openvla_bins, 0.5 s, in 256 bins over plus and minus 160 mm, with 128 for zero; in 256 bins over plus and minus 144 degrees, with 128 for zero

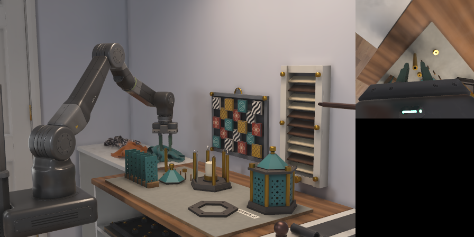R -56 138 2018, 2 99 12, 99 0 -16, 30. Base. Camera 1325, -1 -99 -12

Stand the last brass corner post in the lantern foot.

129 134 129 128 128 128 70 128 128 128
